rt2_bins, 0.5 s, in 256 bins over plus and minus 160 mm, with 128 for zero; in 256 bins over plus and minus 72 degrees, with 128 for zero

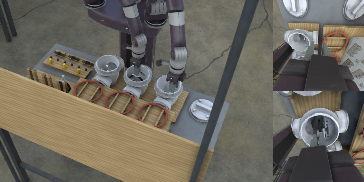R 284 186 173, -1 -1 -100, 100 1 -1, 9. L 408 433 282, 0 0 -100, 99 -17 0, 30. Base. Camera 1531 697 1559, -61 -25 -76, -41 91 3

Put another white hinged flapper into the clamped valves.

0 140 131 113 129 128 128 255 128 128 128 128 128 128 174 128 128 128
